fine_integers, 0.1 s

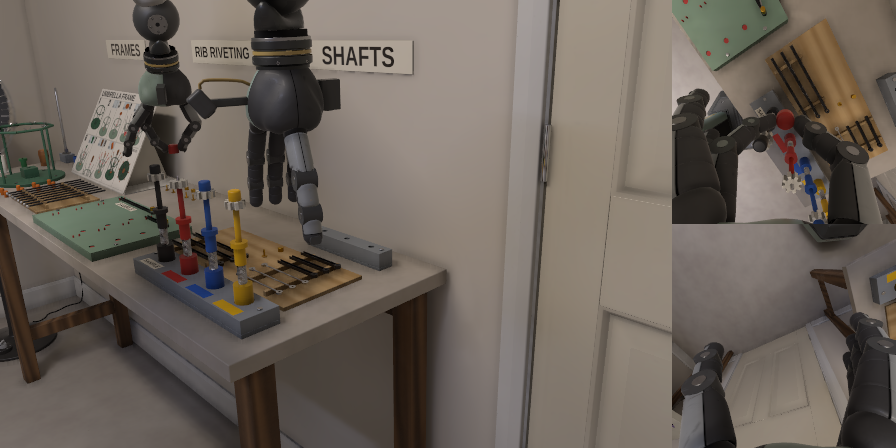R 483 -373 274, 0 0 -100, 0 100 0, 126, tips 0 -75 145, 23 74 147, 0 74 147, -23 74 147. L 409 217 249, 2 26 -97, 97 -22 -4, 15, tips 0 19 144, 23 -81 144, 0 -15 146, -23 -79 144. Base. Camera 325 -989 465, 30 90 -32, 94 -33 -4
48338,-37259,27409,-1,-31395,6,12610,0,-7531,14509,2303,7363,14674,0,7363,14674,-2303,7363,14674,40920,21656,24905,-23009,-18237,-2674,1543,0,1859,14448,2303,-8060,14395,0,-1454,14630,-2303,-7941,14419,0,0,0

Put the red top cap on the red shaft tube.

48318,-37307,27385,-1,-31398,8,12610,0,-7528,14510,2303,7361,14675,0,7361,14675,-2303,7361,14675,43989,18027,26644,-23037,-18242,-2711,0,0,1393,14315,2303,-8140,14342,0,-801,14407,-2303,-8084,14387,19,5,2
